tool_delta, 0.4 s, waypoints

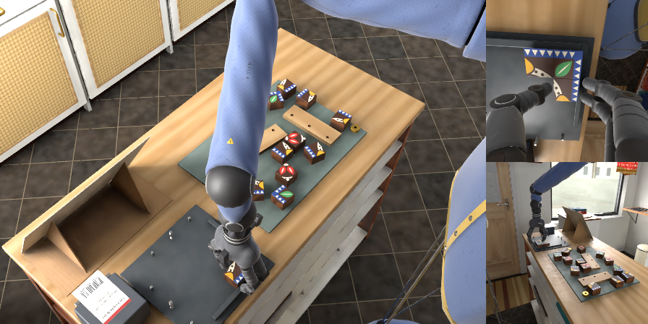R -4 1142 553, 0 100 0, 76 0 -65, 53, tips 0 -38 176, 15 37 178, -15 37 178. Base. Camera 1189, 1 79 61, 100 -1 0

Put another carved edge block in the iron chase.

R522495457500500508499t500500500i500500500m500500500 B500500500
